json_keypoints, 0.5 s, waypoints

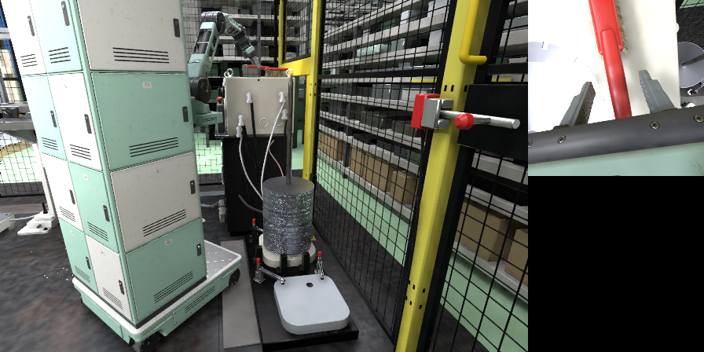R 836 5 1169, 43 -32 -85, -60 -80 0, 61. Camera -717 -1179 1076, 77 56 -31, 59 -81 0
{"arm": {"points": [784.6, 43.0, 1270.4, 859.9, 36.8, 1168.8, 811.5, -27.7, 1168.9]}}

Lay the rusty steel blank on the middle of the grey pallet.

{"arm": {"points": [762.5, 83.8, 1335.4, 829.9, 68.9, 1235.1, 809.6, 33.6, 1235.0]}}
